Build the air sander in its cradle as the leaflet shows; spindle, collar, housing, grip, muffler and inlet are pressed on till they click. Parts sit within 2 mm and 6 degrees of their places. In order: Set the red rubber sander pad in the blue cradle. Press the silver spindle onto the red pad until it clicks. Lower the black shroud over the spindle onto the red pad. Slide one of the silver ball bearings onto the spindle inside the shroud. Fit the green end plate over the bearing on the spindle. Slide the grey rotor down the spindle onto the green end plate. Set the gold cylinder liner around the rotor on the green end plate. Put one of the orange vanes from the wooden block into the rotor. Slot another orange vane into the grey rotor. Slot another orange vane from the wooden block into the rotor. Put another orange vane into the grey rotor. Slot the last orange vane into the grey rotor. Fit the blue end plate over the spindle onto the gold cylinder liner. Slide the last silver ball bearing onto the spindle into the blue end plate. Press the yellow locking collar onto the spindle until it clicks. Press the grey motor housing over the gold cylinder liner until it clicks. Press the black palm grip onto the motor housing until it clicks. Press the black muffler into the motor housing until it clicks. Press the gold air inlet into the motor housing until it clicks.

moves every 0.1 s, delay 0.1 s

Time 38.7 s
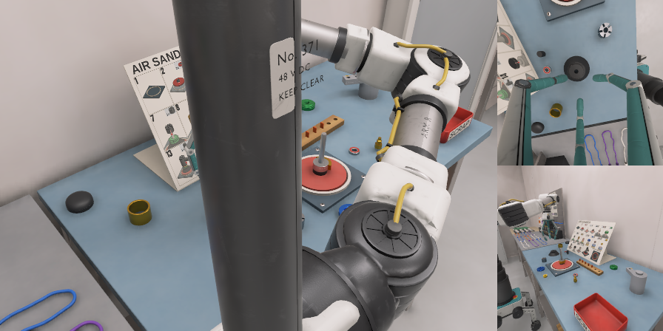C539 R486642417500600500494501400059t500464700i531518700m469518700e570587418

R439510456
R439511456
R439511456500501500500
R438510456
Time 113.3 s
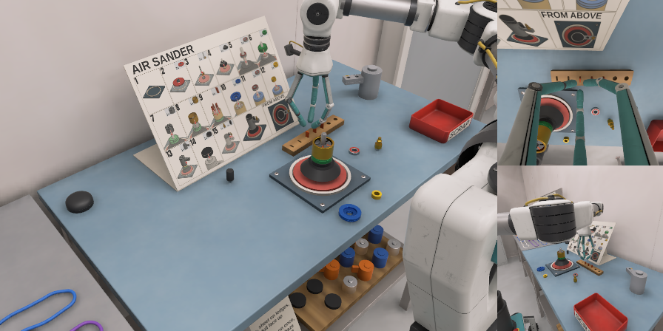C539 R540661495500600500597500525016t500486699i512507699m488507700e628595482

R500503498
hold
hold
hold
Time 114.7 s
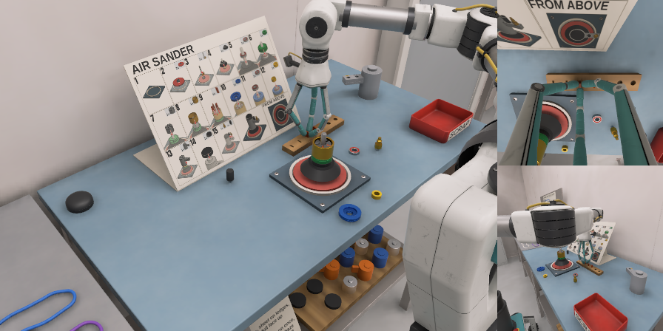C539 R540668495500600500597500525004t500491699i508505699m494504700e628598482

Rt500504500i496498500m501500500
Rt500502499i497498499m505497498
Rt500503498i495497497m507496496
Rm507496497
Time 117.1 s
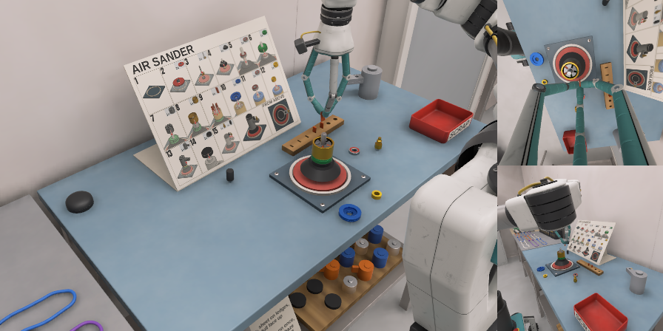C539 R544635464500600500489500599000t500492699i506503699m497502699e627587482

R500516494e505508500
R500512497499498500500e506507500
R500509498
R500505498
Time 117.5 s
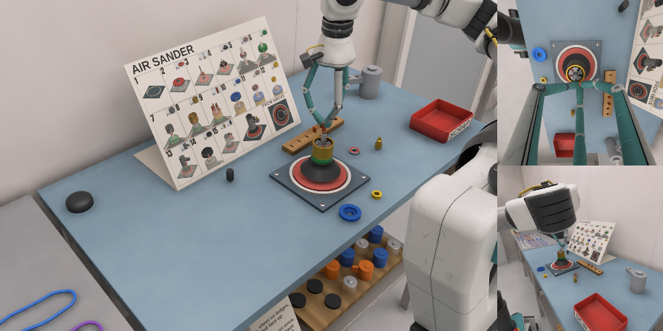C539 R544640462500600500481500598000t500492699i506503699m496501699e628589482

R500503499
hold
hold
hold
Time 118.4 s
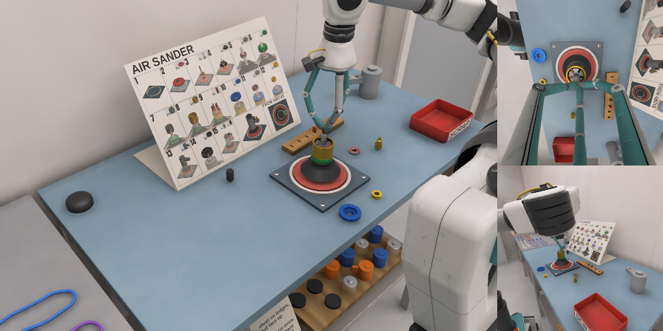C539 R545642462495600496481502598000t500492699i506503699m496501699e635592481

R507503497494500510500
R503504498
R501504498t500504499i495496498m502499500
R501503499
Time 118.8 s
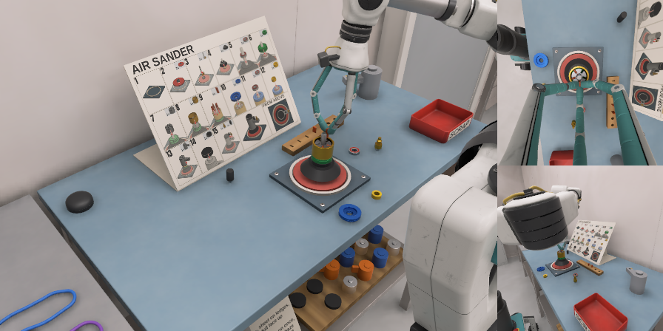C539 R547643461485598490480507598000t500492699i506503699m496501699e642594479

R501503499
R502503500
R501503499
R500504499
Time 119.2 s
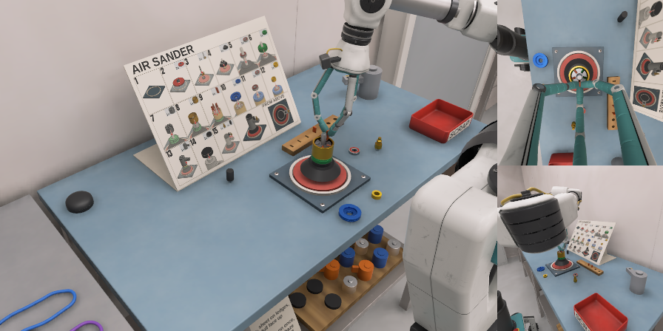C539 R547644461484598490480507598000t500492699i506503699m496502700e643595479

R499505498
R499506498
hold
hold
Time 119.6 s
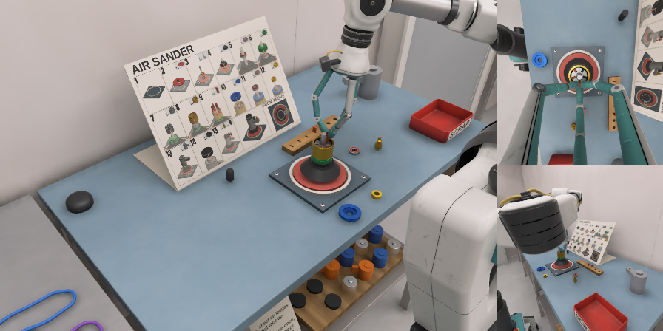C539 R547646461484598490480507598000t500493699i505504699m496502700e643596479

hold
hold
R499497498t500502499i498495498m502499498
R499494498
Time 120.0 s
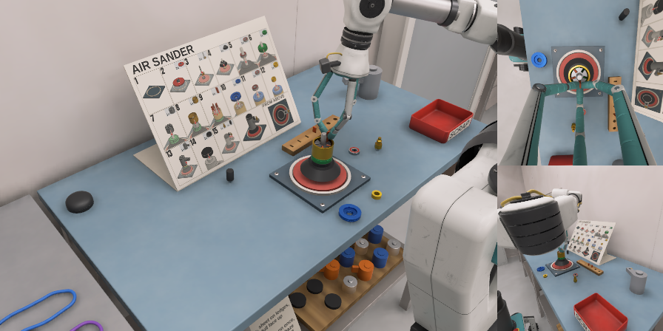C539 R547646461484598490480507598000t500493699i505504699m496502700e643596479

R499491498
R500490499
R499491499501500499500
R498493499502500498500
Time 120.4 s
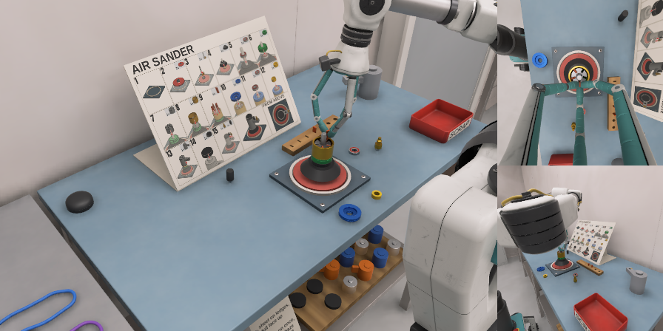C539 R547644461484598490480507598000t500492699i506503698m497501699e643595479

R497495498502500497500t500504499i496496499m501499500
R497496498502499496500
R497497498503499496500
R496497499503500496500
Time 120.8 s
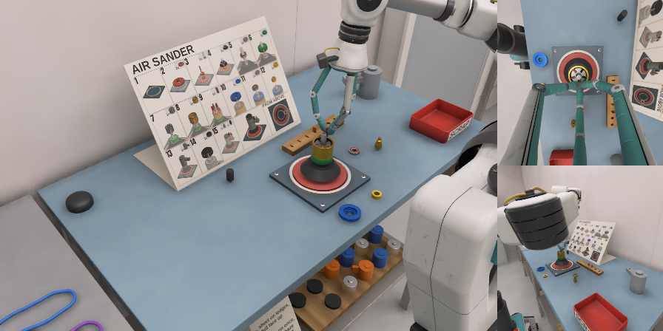C539 R546643461488599492480506598000t500492699i506503699m496501699e639594480

R496497499503500496500
R496496499503500496500
R497497499503500496500
R497497499503500496500
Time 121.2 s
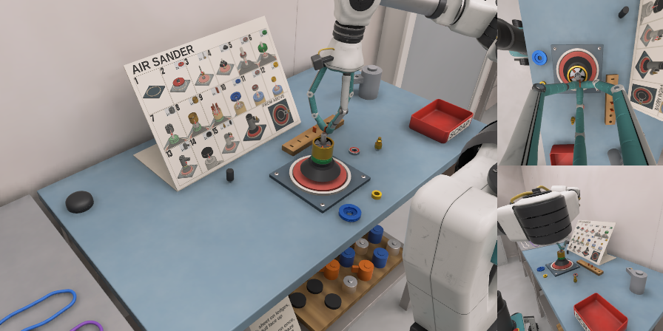C539 R545642462492600495480503598000t500492699i506503699m496501699e635592481

R497497499503500496500
R497497499502500496500
R497497498502500496500
R497497499502500496500
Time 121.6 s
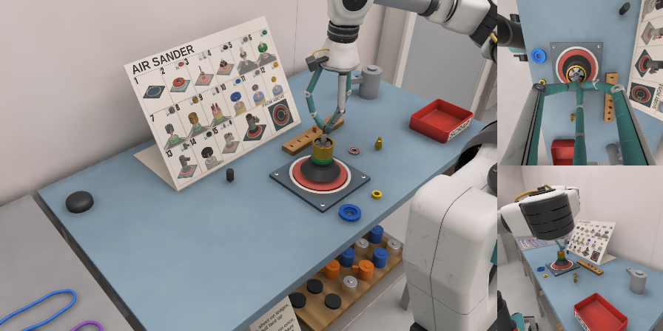C539 R545642462496600498480502598000t500492699i506503699m496501699e631591482

R497497498502500497500
R498498499502500497500e495494500
hold
hold
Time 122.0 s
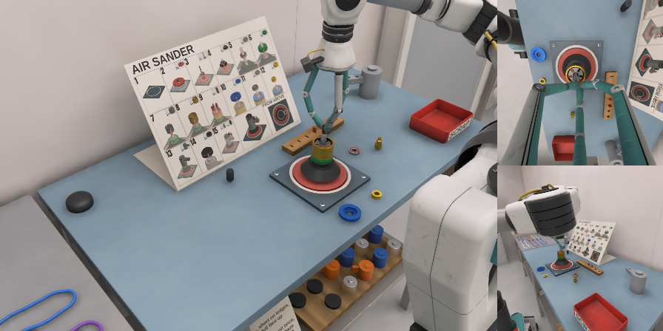C539 R544641462500600500480500598000t500492699i506503699m496501699e628589482

hold
hold
R504500497502497502500
R508502495503495504500
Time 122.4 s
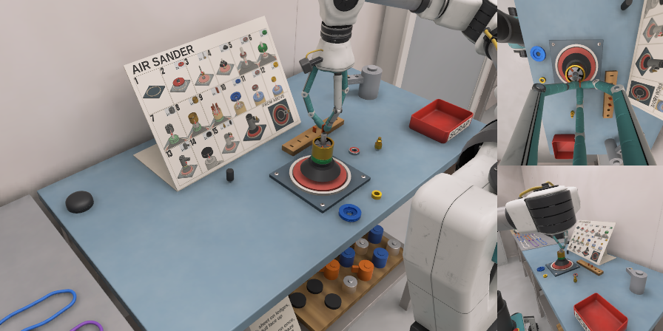C539 R545642462499600501479499598000t500492699i506503699m496501699e628589482

R509504494
R507505495
R503506496
R501505497
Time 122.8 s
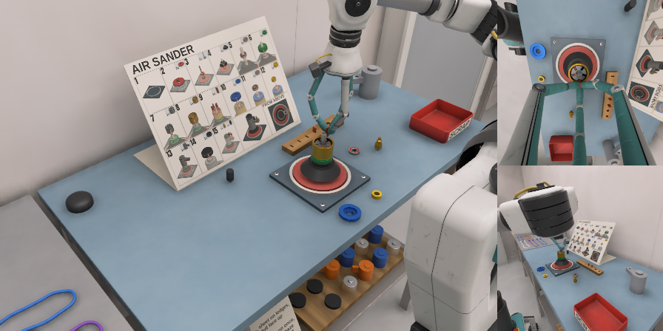C539 R547644461497600502476497597000t500492699i506503699m496501699e632590481

R500503498
R500501498
hold
hold
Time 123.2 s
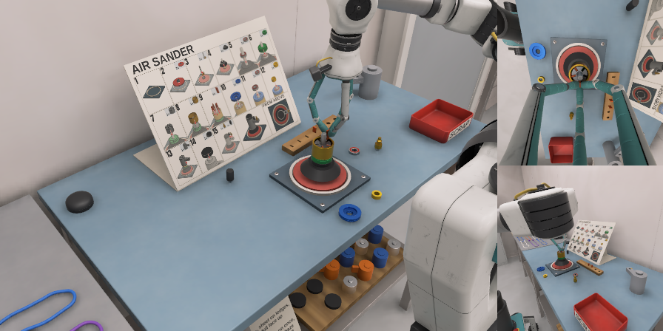C539 R547644461497600502476497597000t500492699i506503699m496501699e633591481

hold
R500500499
R501501500
R501502500
R501503500
R501503499
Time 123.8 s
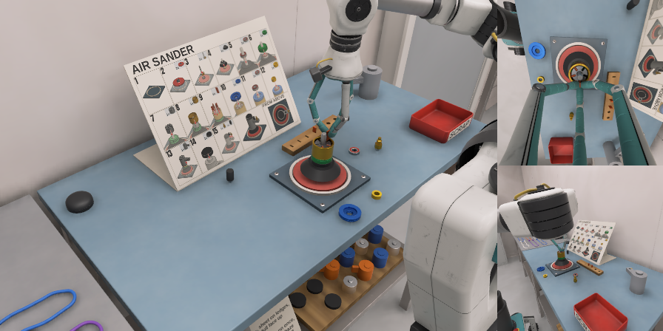C539 R547645462497600502476497597000t500492699i506503699m496501699e633591481

R500503498
R500502498
R499502498
Ri496495498m502500500
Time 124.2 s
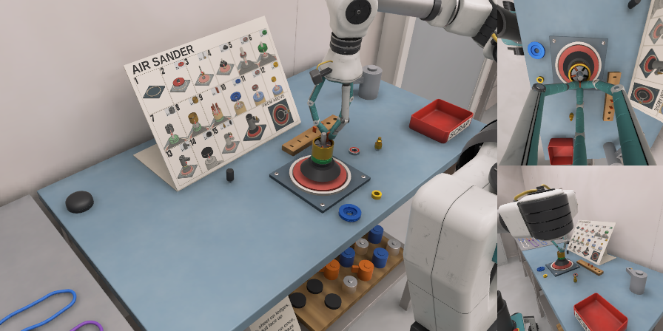C539 R547646462497600502476497597000t500492699i506503699m496501699e633592481

hold
hold
hold
Rt500502500i498498499m501500500
R500498498t500501500i499500500m500500499
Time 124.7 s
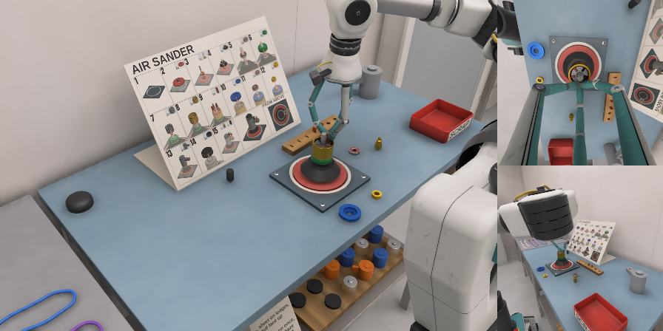C539 R547647462497600502476497597000t500492699i506503699m497502700e633592481

Rt500499500i501500500m499500500
Rt500498500i502501500m498501500
Rt500497499m498501500
Rt500497500i503501500m497502500
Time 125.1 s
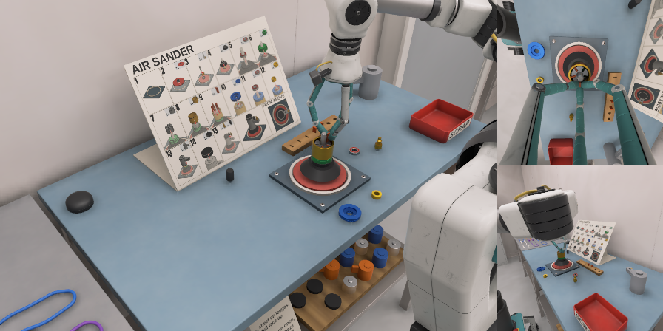C539 R547647461497600502476497597003t500491699i507504699m495502700e633592481

Ri503501500m495503500
Rm495503500
hold
Ri501501500
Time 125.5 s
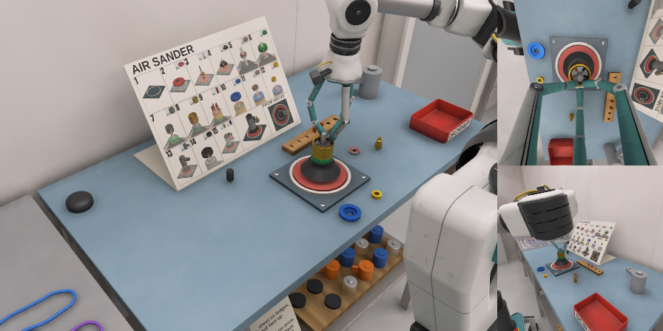C539 R547647461497600502476497597010t500488699i510506699m490505699e633592481

hold
hold
R500491501500502500500t500497500i502501500m498501500
R500485504500506500500
R499482513500516500500
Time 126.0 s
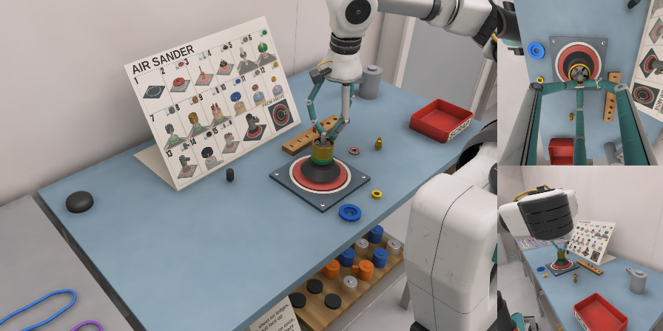C539 R547644462497600502480497598016t500485699i512507699m488507700e633591481

R499484521499526500500
R498490529499535500500
R499496535498541500500
R499502537499544500500
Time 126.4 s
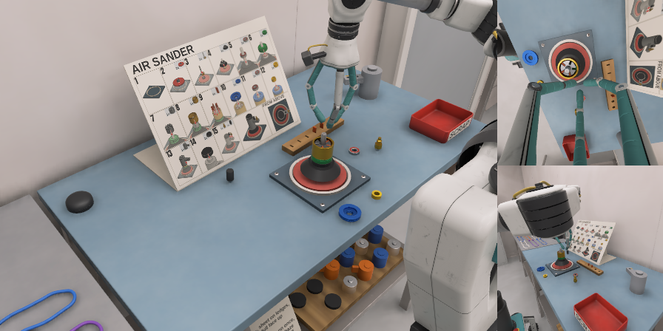C539 R546641470497600502511499599016t500485699i513507699m487507700e633590481

R499506538499546500500e504500499
R499510538499546500500
R499512539499546500500
R499516539499546500500
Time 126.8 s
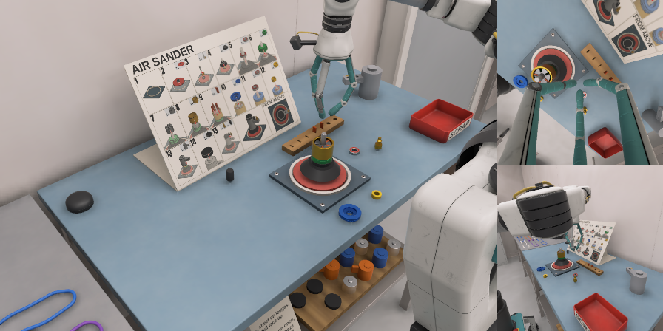C539 R546645485499600500563501578016t500485699i513507699m487507700e634590481

R498520538499545499500
R498524536500544499500
R498527534500540499500
R499529527500532499500
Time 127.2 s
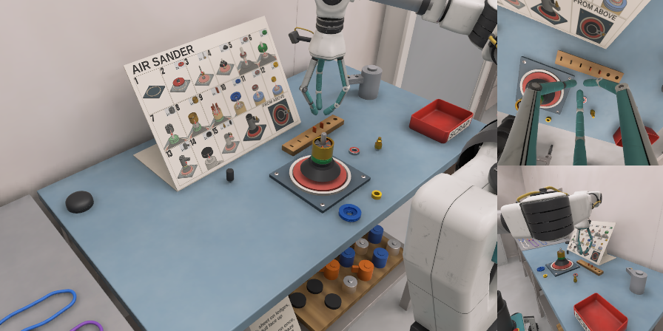C539 R545652495500600500589500545016t500485699i513507699m487507700e632593481

R500527519500523500500
R500522510501514500500
R500517504
R500511500
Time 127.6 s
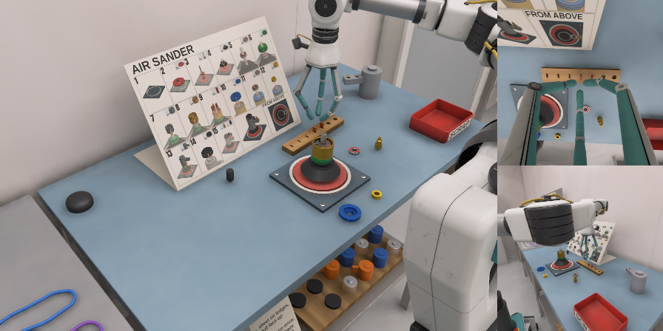C539 R545660500500600499597500525016t500485699i513507699m487507700e632596482

R500508499
hold
R500502499
hold
